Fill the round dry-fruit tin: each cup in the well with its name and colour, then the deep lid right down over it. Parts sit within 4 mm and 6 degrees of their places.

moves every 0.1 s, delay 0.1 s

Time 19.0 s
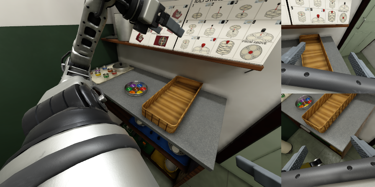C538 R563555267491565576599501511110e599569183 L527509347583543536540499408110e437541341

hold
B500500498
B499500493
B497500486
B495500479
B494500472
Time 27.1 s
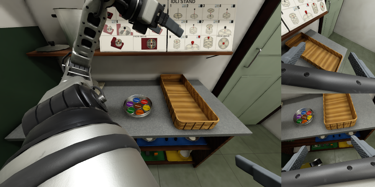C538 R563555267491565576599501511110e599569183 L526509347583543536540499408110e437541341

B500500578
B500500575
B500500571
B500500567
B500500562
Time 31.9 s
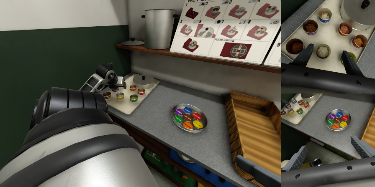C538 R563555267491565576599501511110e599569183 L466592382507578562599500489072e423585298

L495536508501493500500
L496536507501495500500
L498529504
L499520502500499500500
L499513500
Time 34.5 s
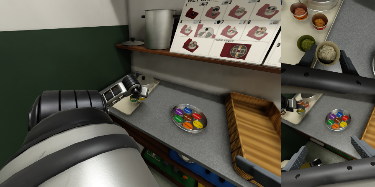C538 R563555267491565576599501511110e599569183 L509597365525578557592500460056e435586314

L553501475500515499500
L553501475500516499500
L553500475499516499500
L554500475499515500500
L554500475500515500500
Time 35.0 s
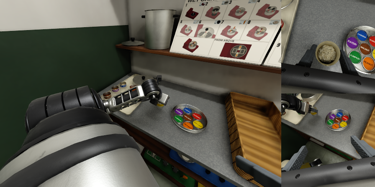C538 R563555267491565576599501511110e599569183 L537597351540578548577500436056e454588324

L554500475500515499500e542504508
L553500475499515499500e541500508
L553500475499514499500e543500504
L553500475500513499500
L551500475500511500500e542497499
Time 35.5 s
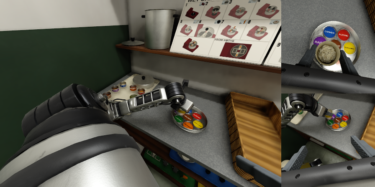C538 R563555267491565576599501511110e599569183 L566597338551578536557500418056e477589326

L547500477500510500500e537492502
L536500483500508499500e528493500
L523500489499505499500
L511500494
L504500498
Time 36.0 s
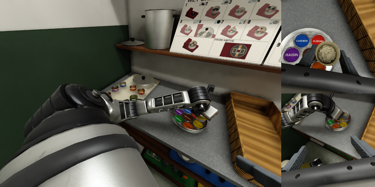C538 R563555267491565576599501511110e599569183 L585598329556578528545500411056e490586326

hold
hold
L500505501
L500512501
L500521501
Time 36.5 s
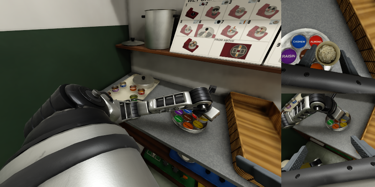C538 R563555267491565576599501511110e599569183 L585600329556578528545500411056e490587325

L501525502
L500523501
L500517500
L500512500
L500508500
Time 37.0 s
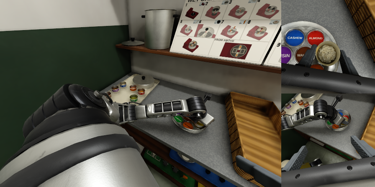C538 R563555267491565576599501511110e599569183 L586611329556578528545500411056e487589323

hold
L500501500
hold
hold
L500500500500500500510
L500500500500500500505
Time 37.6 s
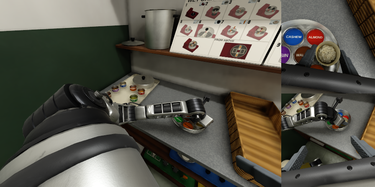C538 R563555267491565576599501511110e599569183 L586612329556578528545500411066e486590323

hold
hold
L500496500
L500488500
L495479505500499500500
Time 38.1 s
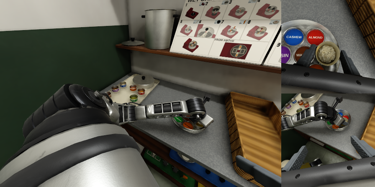C538 R563555267491565576599501511110e599569183 L586609329556578528545500411061e487589324

L486472513500496500500
L475475522501493500511
L464486530501491500500
L458496535500490500500
L457500537500489500500
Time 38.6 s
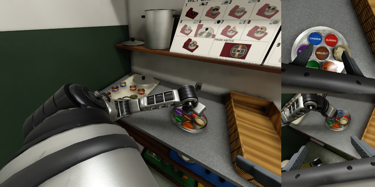C538 R563555267491564576599501511110e599569183 L571600342552577536556500417072e476585330

L458502537500487500500
L458503537500487500500e463493503
L457502538501486500500
L456502537501486500500
L456502537501486500500
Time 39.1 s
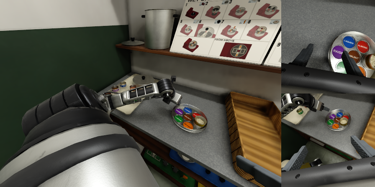C538 R563555267491564576599501511110e599569183 L547601362542577548575500434072e455580332

L457502537501486500500
L457502537500486500500
L456502536500487500500
L456502536501487500500
L457502536501488500500
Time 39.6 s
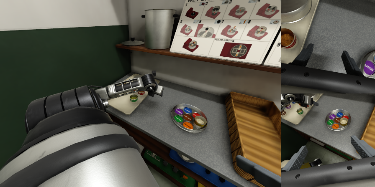C538 R563555267491564576599501511110e599569183 L524602382529576558589500454072e439571331

L458502535500489500500
L459502534500490500500
L466502528501492500500
L476501519501494500500
L487500511
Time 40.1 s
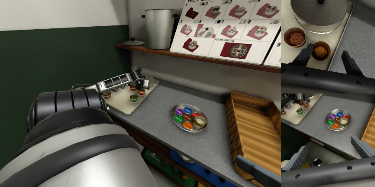C538 R563555267491565576599501511110e599569183 L505602398520576562595500470072e432568328

L495500505
hold
hold
hold
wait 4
L500506499
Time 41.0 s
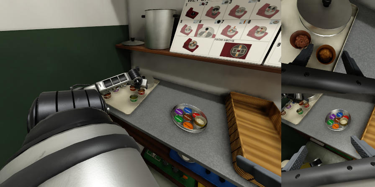C538 R563555267491565576599501511110e599569183 L503603399520576562595500470072e431568328

L500512499500499500500
L500517499
L500517500
L499514500
L500510500
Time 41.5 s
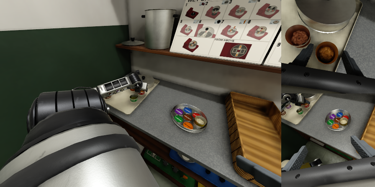C538 R563555267491565576599501511110e599569183 L503611399519576562596500471072e432571326

L500505500
L500501500
hold
L500500500500500500479
hold
hold
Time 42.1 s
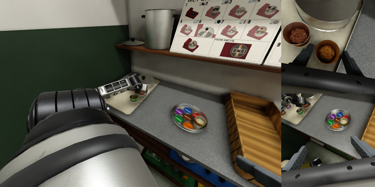C538 R563555267491565576599501511110e599569183 L504611399519576562596500471055e432572326

L500500500500500500493
L500499500
L500492500
L501482499500500500504
L507472496500502500500
L515466491500504501500
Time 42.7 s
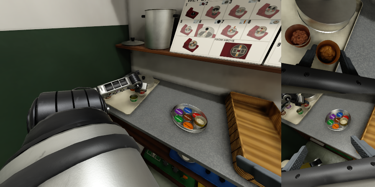C538 R563555267491565576599501511110e599569183 L505605398520576562595500470056e432569327

L528473483500506501500
L540485475500509500500
L547494471500510499500
L548498470500511500500
L548500470500512500500
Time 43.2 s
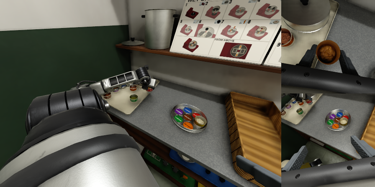C538 R563555267491565576599501511110e599569183 L523597387527576559590500457056e441568334

L548501471499513499500
L548501470499513499500
L547500470500513500500
L547500470500512500500
L547500470500512499500
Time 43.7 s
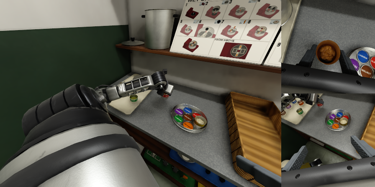C538 R563555267491565576599501511110e599569183 L551597369541576550577500436056e460576335

L547501470500513499500
L547501470500512500500
L547500470500511500500
L547500470500511500500
L544500472500510499500
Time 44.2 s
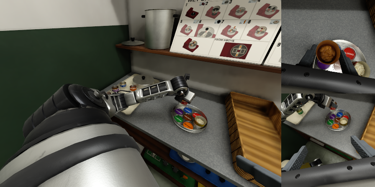C538 R563555267491565576599501511110e599569183 L574597354550576541563500422056e481581333

L540500474500509499500
L530500480500506500500
L519500487500504500500
L509500494
hold
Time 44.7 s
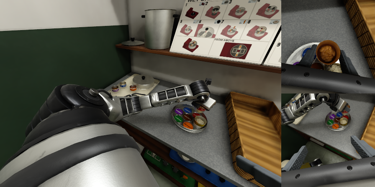C538 R563555267491565576599501511110e599569183 L590597344555576534552500415056e493581329

L500500500
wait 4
L499500500
hold
hold
hold
L500505500
L500512500
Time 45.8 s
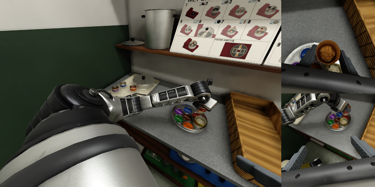C538 R563555267491565576599501511110e599569183 L591598343555576534552500415056e493582329

L500521500
L500525500
L500523500
L499517500
L500512499
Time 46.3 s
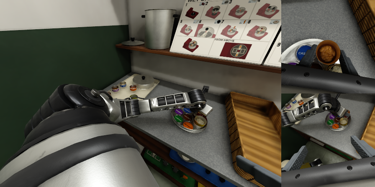C538 R563555267491565576599501511110e599569183 L590609344555576534552500415056e490585327

L500508500
L500504500
hold
hold
L500501500500500500510
L500501500500500500506
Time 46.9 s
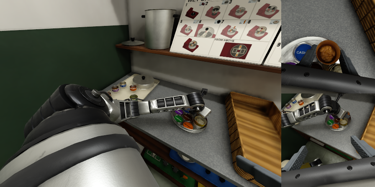C538 R563555267491565576599501511110e599569183 L590611344556576534553500415056e490586327

hold
hold
L500495500
L500488500
L495479504500499500500e500496503
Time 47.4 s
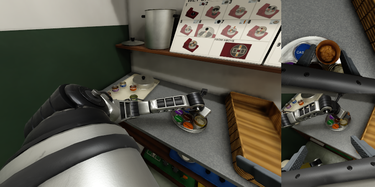C538 R563555267491565576599501511110e599569183 L590610343556576534552500415062e490585327

L486472509500497500500
L474475516500495500510
L463485524500492500500
L456495529500491500500
L455499530500490500500
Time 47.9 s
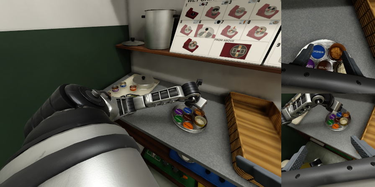C538 R563555267491565576599501511110e599569183 L578600352552576539560500420072e479582332

L454501530500490500500
L454502530500490500500
L454502530500489500500
L454501530500488500500
L454501530501488500500
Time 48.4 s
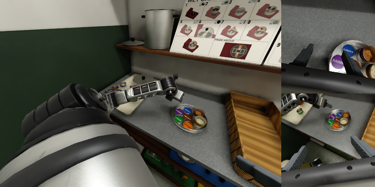C538 R563555267491564576599501511110e599569183 L553600368544575549574500433072e457576335

L454501530501488501500
L454502530500488501500e468484498
L453502530500488500500
L453502529500487500500
L453501529500487500500
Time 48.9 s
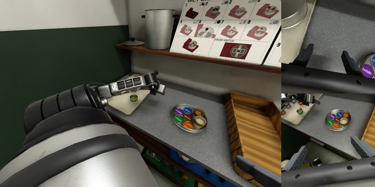C538 R563555267491564576599501511110e599569183 L527601384532575558587500452072e439567334

L454501529500488500500
L453501530501488500500
L453501529501488500500
L453502529500488501500
L453502529500488501500
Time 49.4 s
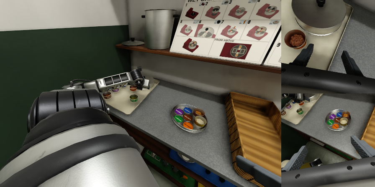C538 R563555267491564576599501511110e599569183 L502601400519575564596500472072e429564329

L453502529501489500500
L453501529501489500500
L453501528500490500500
L455501527500491500500
L458501526500491500500
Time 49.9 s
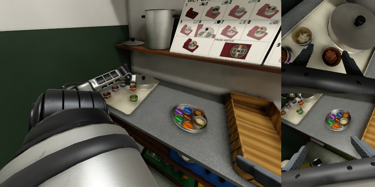C538 R563555267491565576599501511110e599569183 L477602416506575566600499492072e426565325

L465501522501493501500
L475500516501496501500
L486500508500497500500
L495499503
hold
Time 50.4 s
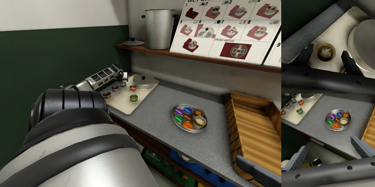C538 R563555267491565576599501511110e599569183 L463603425499575566600500501072e427565326

hold
L500500500
L500503500
L500509500
L500515500
L500518500
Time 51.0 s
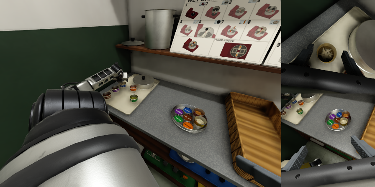C538 R563555267491565576599501511110e599569183 L463605425499575567600500502072e427565326

L500516499
L500512499
L500507500
hold
hold
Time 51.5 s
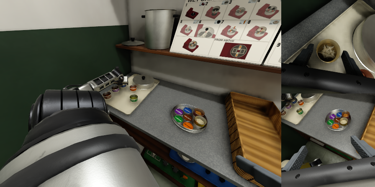C538 R563555267491565576599501511110e599569183 L463611425499575567600500502072e428567325

L501500500500501500479
hold
L500500500
hold
L500499500
L500492500500500500491
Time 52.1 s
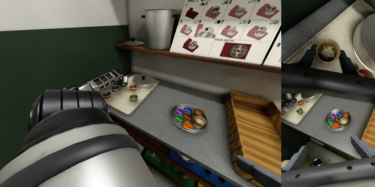C538 R563555267491565576599501511110e599569183 L463612425500575567600500501057e428567325

L501482499
L508471496500503501500
L517466491500506501500
L532473483500510500500
L544485476500514500500
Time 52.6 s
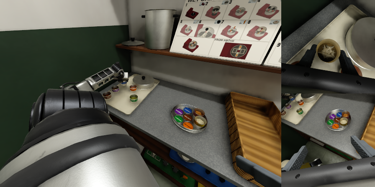C538 R563555267491565576599501511110e599569183 L468599422503574567600501495056e426564326

L549495473500517500500e498497500
L550499472500519499500e499496501
L550501472500519499500
L548500473500519500500
L547500474500519500500
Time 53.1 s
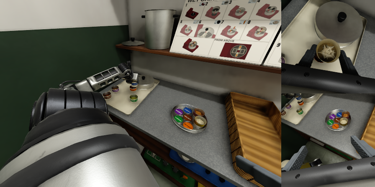C538 R563555267491565576599501511110e599569183 L495597407525574562593500463056e426562327

L545500475500519500500
L544500475500519499500
L544500475499519499500e508483514
L544500474500519500500e511479517
L543500474500519500500e514477518
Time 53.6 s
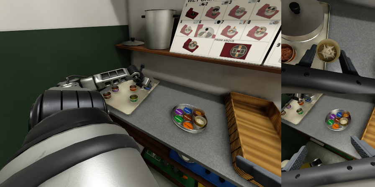C538 R563555267491565576599501511110e599569183 L519597393545574550574500433056e431555334

L542500475500518499500e516486515
L540500476500517499500e519506510
L542500475500518500500
L544500473499519500500
L546499472500519500500
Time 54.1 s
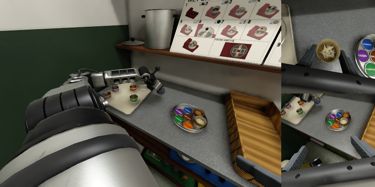C538 R563555267491565576599501511110e600569183 L542597379559574532547500412056e443559339

L546500471500519500500
L548500471500518499500
L548500470500518499500
L546500471500516500500
L542500473500514500500
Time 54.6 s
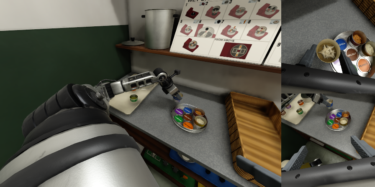C538 R563555267491565576599501511110e599569183 L569597362566575508512500401056e465571340

L533500479500510500500
L522500486500507500500
L511499494
hold
L499499500500500499500
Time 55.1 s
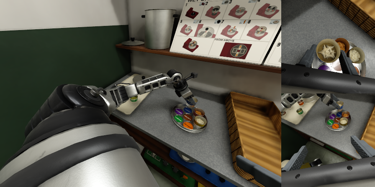C538 R563555267491565576599501511110e599569183 L580597355566575501501500400056e475573339

L499500500
hold
hold
L500505500
L500511500
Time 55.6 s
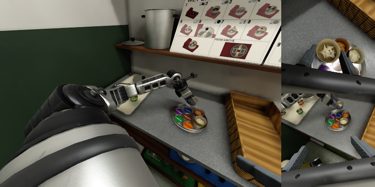C538 R563555267491565576599501511110e599569183 L580597355567574501501500400056e474573339

L500520501
L500525501
L500523501
L500518500
L499512500
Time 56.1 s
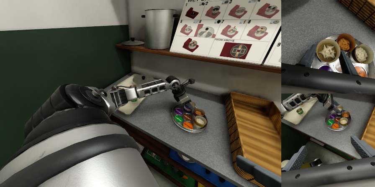C538 R563555267491565576599501511110e599569183 L580609355567574500501500400056e474577337

L499509500
L500505500
L500502500
hold
hold
L500501500500500501510
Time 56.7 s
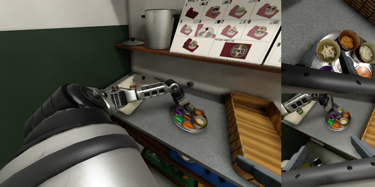C538 R563555267491565576599501511110e599569183 L580611355567574500501500400056e474578336

L500501500500500501505
hold
hold
L500495500
L500488500
